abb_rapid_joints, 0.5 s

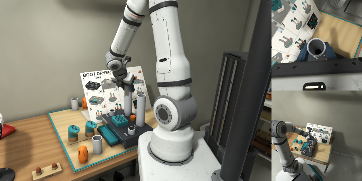R joints 52 11 135 -67 39 -56, 206 -396 224, -32 -54 -78, -87 50 0, 42. Torso joints 528. Base. Camera 228 565 574, -6 -94 -35, -100 5 3
MoveAbsJ [51.8,10.7,135.3,-67.0,39.2,-55.8], vmax, fine, tool0;
g_MoveTo 41.5;
Set_torso [528.1];
Set_base [0.0,0.0,0.0];

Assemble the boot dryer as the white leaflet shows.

MoveAbsJ [51.8,12.6,135.9,-70.7,38.3,-51.3], vmax, fine, tool0;
g_MoveTo 30.6;
